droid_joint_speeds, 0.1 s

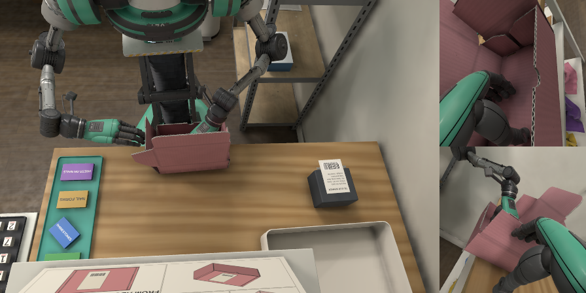R joints 3 36 -1 116 98 -76 -65, 379 -133 887, 7 49 -87, 11 86 50, 89, tips 15 -7 124, 21 97 127, 4 99 125, -12 101 122, -28 100 105. L joints 13 38 -31 123 41 -66 -20, 400 88 798, 13 6 -99, -49 87 -1, 62, tips 17 -8 124, 21 -85 125, 4 -86 125, -12 -86 121, -28 -88 110. Torso joints 252. Base. Camera 818 50 1696, -42 11 -90, 15 99 5

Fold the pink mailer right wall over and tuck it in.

[0.18, -0.10, -0.28, 0.12, -0.23, 0.15, 0.27, 0.16, 0.000, 0.049, -0.002, 0.000, -0.031, 0.000, 0.000, -0.030, 0.001, 0.000, 0.000, 0.000, 0.001, -0.010, 0.005, 0.00, 0.00, 0.00, 0.00, 0.00, 0.00, 0.00, 0.34, 0.000, 0.000, 0.000, 0.000, 0.000, 0.000, 0.000, 0.000, 0.000, 0.000, 0.000, 0.000, 0.000, 0.000, 0.000, 0.000, 0.000, 0.000, 0.00]
